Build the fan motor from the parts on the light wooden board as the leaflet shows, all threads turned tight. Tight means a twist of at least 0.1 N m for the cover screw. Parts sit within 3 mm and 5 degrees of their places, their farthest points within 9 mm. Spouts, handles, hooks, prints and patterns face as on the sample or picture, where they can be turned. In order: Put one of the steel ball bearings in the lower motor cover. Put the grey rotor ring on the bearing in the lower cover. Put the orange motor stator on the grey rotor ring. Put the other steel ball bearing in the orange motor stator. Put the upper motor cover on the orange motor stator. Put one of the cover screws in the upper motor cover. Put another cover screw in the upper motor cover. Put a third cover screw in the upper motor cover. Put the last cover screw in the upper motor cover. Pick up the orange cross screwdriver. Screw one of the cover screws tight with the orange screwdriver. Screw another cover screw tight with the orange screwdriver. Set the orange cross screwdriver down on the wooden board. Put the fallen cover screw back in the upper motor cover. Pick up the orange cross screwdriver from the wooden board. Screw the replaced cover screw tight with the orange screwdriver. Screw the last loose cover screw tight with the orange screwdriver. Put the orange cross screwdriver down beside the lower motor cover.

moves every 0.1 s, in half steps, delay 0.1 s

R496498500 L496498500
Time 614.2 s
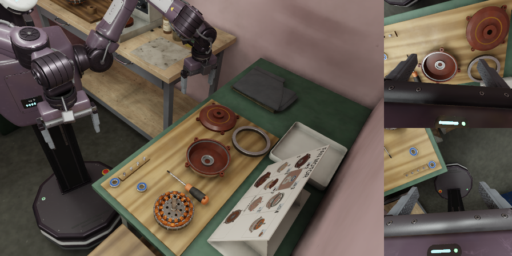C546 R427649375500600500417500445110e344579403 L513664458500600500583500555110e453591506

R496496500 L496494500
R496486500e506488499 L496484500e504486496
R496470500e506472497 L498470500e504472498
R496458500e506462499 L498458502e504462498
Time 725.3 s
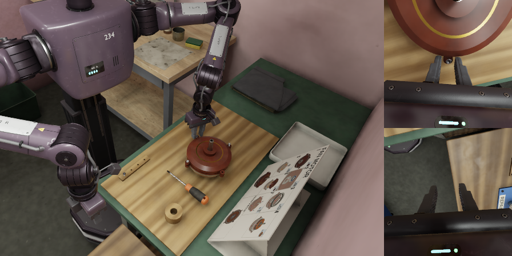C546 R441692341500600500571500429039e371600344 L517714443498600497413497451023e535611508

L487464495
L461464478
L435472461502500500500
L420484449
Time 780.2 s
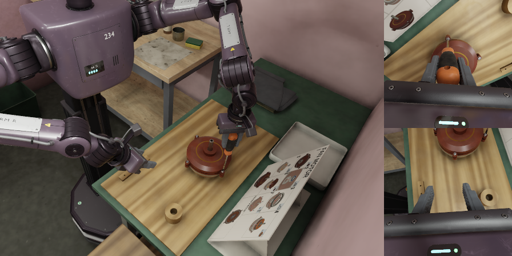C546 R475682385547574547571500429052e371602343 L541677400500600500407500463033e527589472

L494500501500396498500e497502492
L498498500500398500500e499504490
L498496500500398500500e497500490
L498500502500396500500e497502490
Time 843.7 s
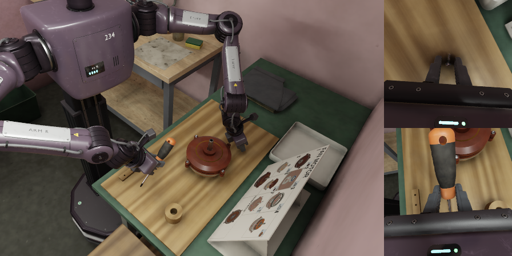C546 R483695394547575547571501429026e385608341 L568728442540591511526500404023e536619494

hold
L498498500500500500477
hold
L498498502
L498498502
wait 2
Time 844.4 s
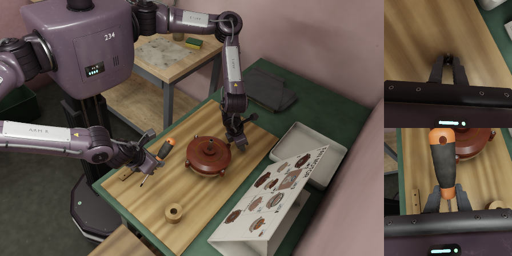C546 R483695394547575547571501429026e385608341 L568728442540591511526500404010e536619494

hold
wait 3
L498480500
L496460500498500502500
L490452499496498515500
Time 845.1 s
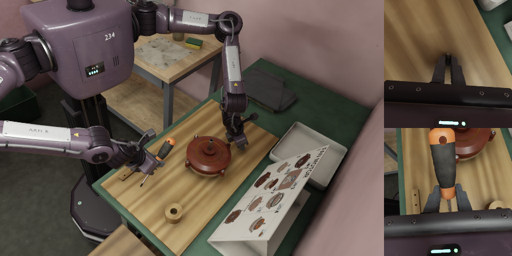C546 R483695394547575547571501429026e385608341 L568725442540591510526500404009e536617496

L483454496491494529500
L481464492486494538500
L479476490485494542500
L477482491483492544500
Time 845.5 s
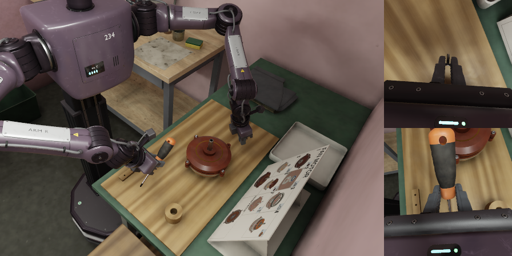C546 R483695394547575547571500429026e385608341 L565717441518598504530498405009e536615503

L477480491483492544500
L475478491485494544500
L475476491485494544500e502504486
L477478489483494544500e503502477
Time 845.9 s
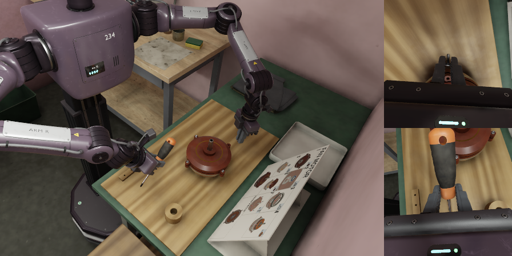C546 R483695394547575547571501429026e385607341 L560713438484598492536498407009e536616504

L477480489483492544500
L475484491483492544500
L477486489483494542500
L477490489483494542500e500518444
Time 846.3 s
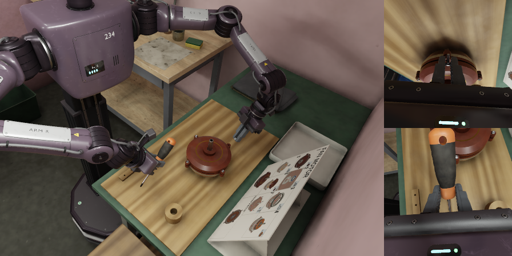C546 R483695394547575547571501429026e385607341 L555709436453585477542499409009e536619498

L477492491483492540500e497520442
L481494490484494536500e495522440
L483498492485494530500e494528446
L487498493488496521500
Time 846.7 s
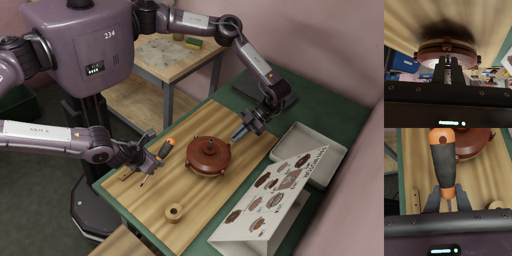C546 R483695394547575547571501429026e385608341 L552708434432565465546500411009e536623488

L490498497492498515500
hold
hold
hold
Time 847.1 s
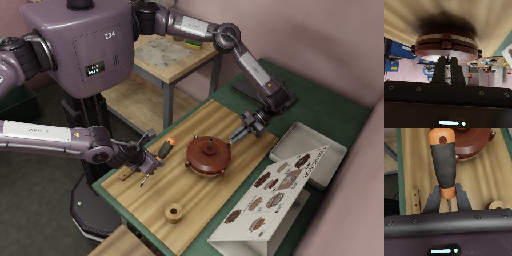C546 R483695394547575547571500429026e385607341 L551708433428557461548500412009e535625485

hold
hold
L494498501
L492498501
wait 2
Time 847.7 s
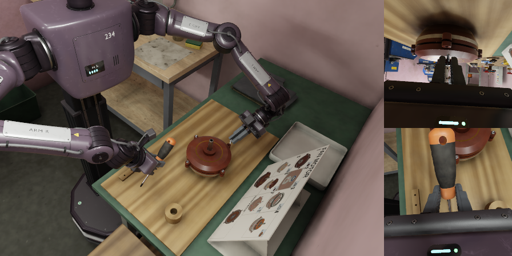C546 R483695394547575547571501429026e385607341 L551708433428557461548500412009e535625485

hold
L494500503
L493504505
L493506507
L495506507
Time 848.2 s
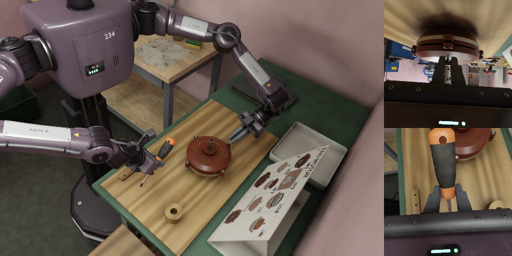C546 R483695394547575547571501429026e385607341 L550709434428557461548500412009e535626486

L496508502
L496508500
L494508501
L494510501
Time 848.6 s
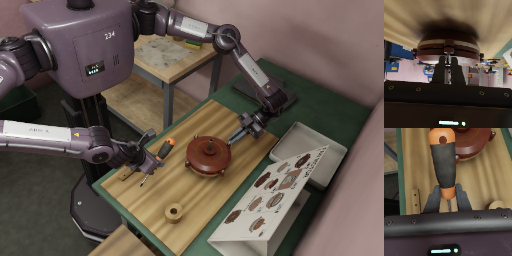C546 R483695394547575547571501429026e385607341 L550712434427557461548500412009e535627485

L496508500
hold
hold
L496498500500500500510
hold
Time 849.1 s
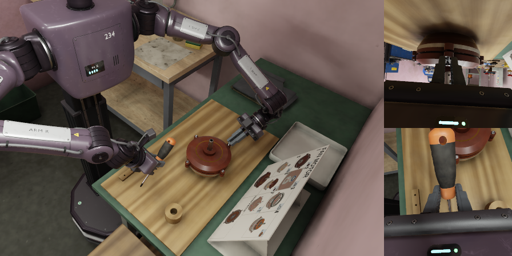C546 R483695394547575547571501429026e385607341 L550713434427556461548500412009e535628485

hold
hold
hold
hold
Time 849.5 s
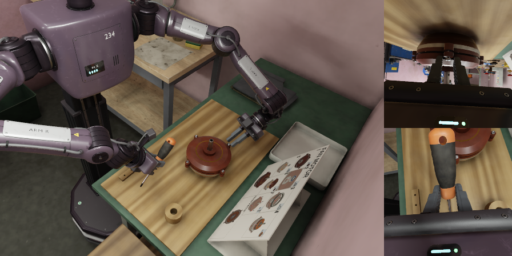C546 R483695394547575547571501429026e385607341 L550713434427556461548500412019e535628485

L494476501500500500536
L490454499500498500500
L473440491502496498500e509464557
L447434480504494498500e505470594
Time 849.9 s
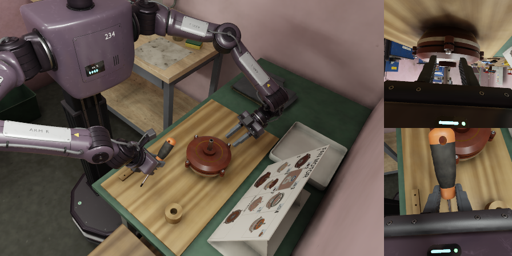C546 R483695394547575547571501429026e385607341 L550708434428556460548500412048e535625487

L428434468504490496500e496492607
L417440461505488493500
L413444460505486491500
L411448458503486492500
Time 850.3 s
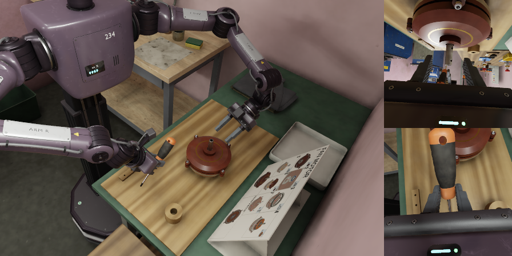C546 R483695394547575547571500429026e385607341 L534693426434561457555501417055e533622515

L410448456503488494500
L411450458505488495500
L413450460505488495500
L415450462505488493500
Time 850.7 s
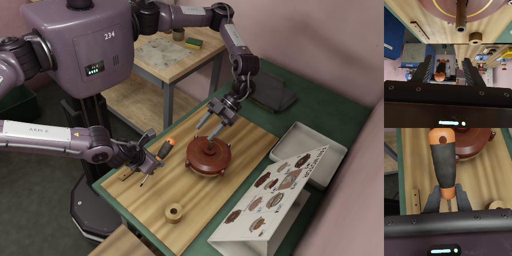C546 R483695394547575547571501429026e385607341 L517684417441566453563500422055e532622521

L421454465504488496500e507490487
L434462471502490496500
L451472479502494496500
L466480486502496498500
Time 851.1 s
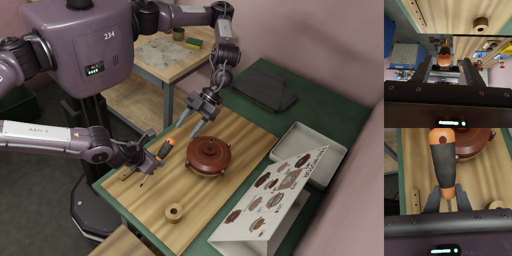C546 R483695394547575547571501429026e385607341 L501674409449570450569500428055e532620520

L483490494
hold
hold
hold
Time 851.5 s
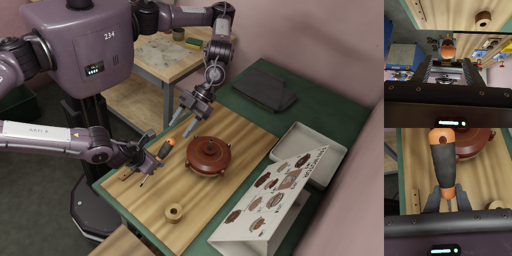C546 R483695393547575547571501429026e385607341 L497671407450571450571500429055e533620518

hold
hold
L500500500
hold
hold
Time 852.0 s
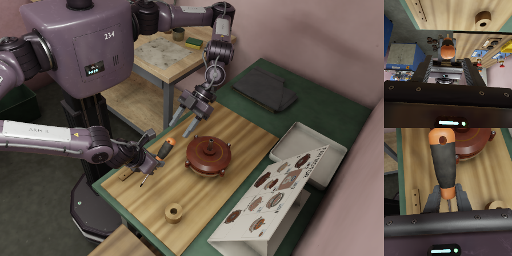C546 R483695394547575547571501429026e385607341 L497672407450571450571500429055e533620518

hold
L487512491
L476528481
L467542472
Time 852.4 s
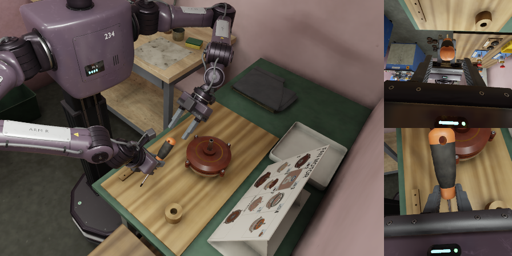C546 R483695394547575547571500429026e385607341 L495674406450571450571500429055e533621517

L464548466
L466544468
L469536473
L476526483
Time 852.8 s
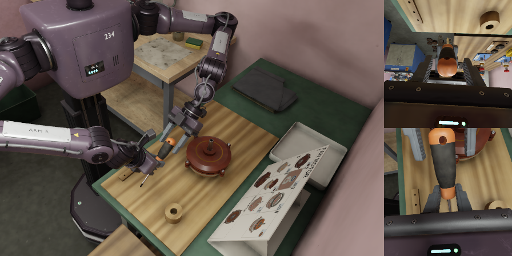C546 R483695393547575547571501429026e385607341 L488685398450571450570500429055e535627507

L485518490
L492510497
L496502500
hold
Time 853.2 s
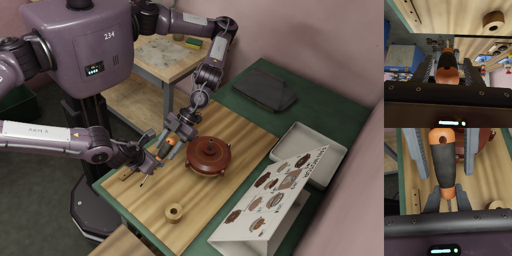C546 R483695393547575547571501429026e385607341 L486687396450571450571500429055e535628504

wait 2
L498498500500500500460
L498498500500500500460
L498498502500500500460
hold
L498498502500500500460
L498498502500500500461
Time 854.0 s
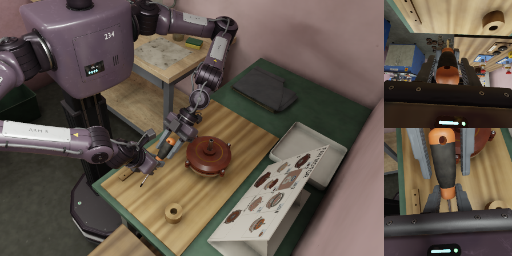C546 R483695393547575547570500429026e385607341 L486687396450571450571500429033e535628504

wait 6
R496498502500500500526
hold
hold
L500500500
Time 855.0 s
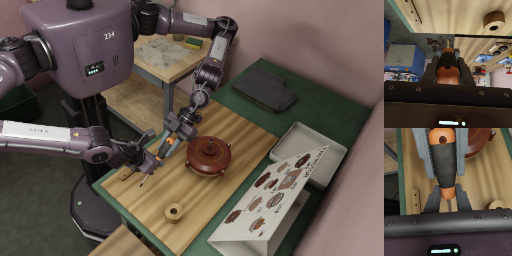C546 R483695394547575547570501429033e385607341 L486687396450571450571500429032e535628504

hold
hold
hold
hold
R489484491
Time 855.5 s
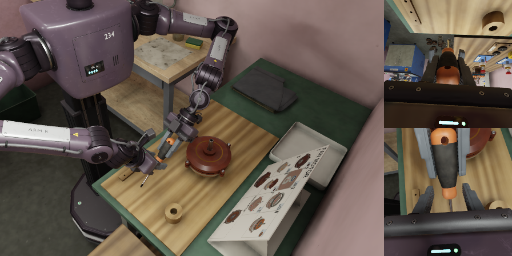C546 R483695394547575547570501429052e385607341 L486688396450571450571500429032e535628504

R478468480
R471454473
R466448470 L498496502502498500500
R471456473 L515490508506486497500
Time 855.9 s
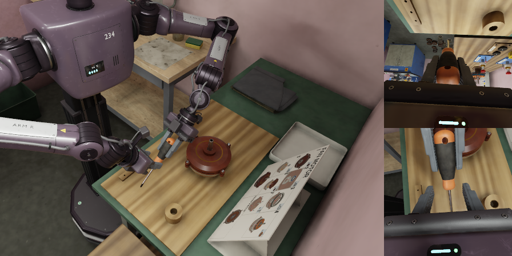C546 R477686388547574547570500429052e375604342 L486687396450571450571501430032e535628504

R480472484 L534482516509472495500
R491486493e492488503 L558474530517456494500
R496496500 L577466539525440493500e498464534
L590460546529430493500
